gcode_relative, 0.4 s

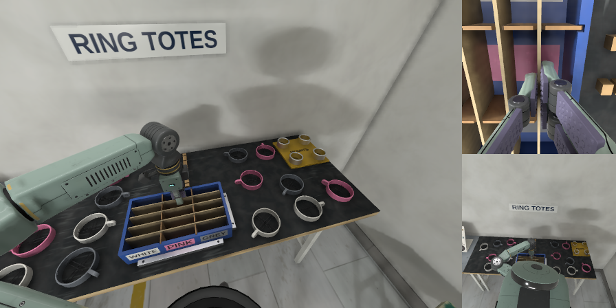R 617 71 59, 0 0 -100, 100 3 0, 2. Base. Head -13 40. Camera 239 -19 549, 75 -17 -64, -22 -97 0

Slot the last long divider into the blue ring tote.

G91 G1 X0.0 Y0.0 Z0.0 A0.0 B0.0 C0.0 S24.3
